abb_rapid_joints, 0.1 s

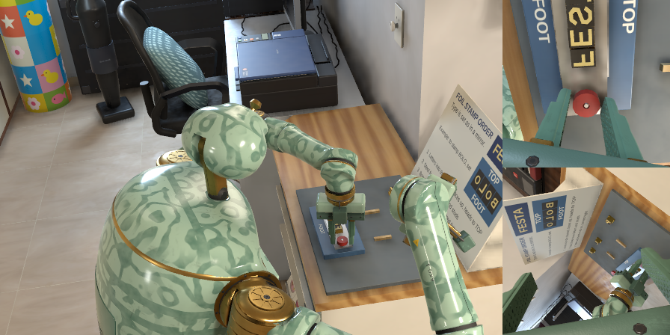R joints 90 49 -31 127 -129 110 -81, 504 -161 322, 53 53 -66, -68 -21 -71, 110. L joints 96 41 -84 118 -135 114 98, 469 148 54, 1 -1 -100, 86 -52 1, 33. Torso joints 176. Camera -98 -987 1096, 25 80 -54, 93 -36 -10
T_ROB_R: MoveAbsJ [90.4,49.4,-30.8,127.1,-128.7,109.9,-80.5], vmax, fine, tool0;
T_ROB_R: g_MoveTo 110.0;
T_ROB_L: MoveAbsJ [96.2,40.8,-83.6,118.4,-134.9,113.7,98.4], vmax, fine, tool0;
T_ROB_L: g_MoveTo 32.7;
Set_torso [175.7];

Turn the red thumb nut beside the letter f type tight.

T_ROB_L: MoveAbsJ [94.2,40.5,-81.2,118.4,-137.1,116.1,112.0], vmax, fine, tool0;
